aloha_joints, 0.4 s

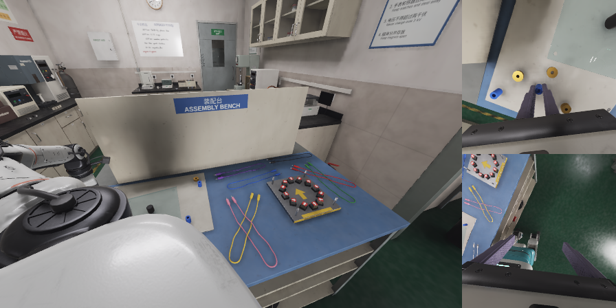R joints 150 32 -101 85 -39 115 -120, 335 -164 525, 0 0 -100, 0 -100 0, 128. L joints 84 123 -121 54 -64 63 -66, -61 781 31, 0 0 -100, 19 -98 0, 19. Torso joints 404. Base. Head 54 32. Camera 123 72 575, 50 68 -53, 81 -59 0
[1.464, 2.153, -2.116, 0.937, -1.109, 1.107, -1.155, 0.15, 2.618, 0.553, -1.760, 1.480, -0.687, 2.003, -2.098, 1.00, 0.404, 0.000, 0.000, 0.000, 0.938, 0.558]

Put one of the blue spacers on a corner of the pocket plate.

[1.269, 2.224, -1.904, 1.076, -1.105, 1.169, -1.088, 0.00, 2.618, 0.553, -1.760, 1.480, -0.688, 2.003, -2.099, 1.00, 0.404, 0.000, 0.000, 0.000, 0.937, 0.558]
